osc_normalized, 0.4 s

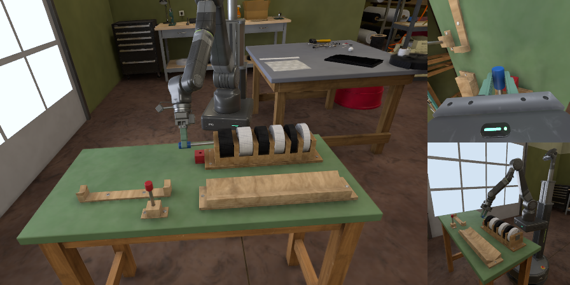R 568 -79 78, 47 12 -87, -85 -22 -49, 25. Base. Camera 1356 231 580, -83 -21 -51, -21 98 -5

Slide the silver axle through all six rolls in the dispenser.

[-0.087, 0.331, 0.001, -0.023, 0.048, -0.010, 1.00, 0.000, 0.000, 0.000]
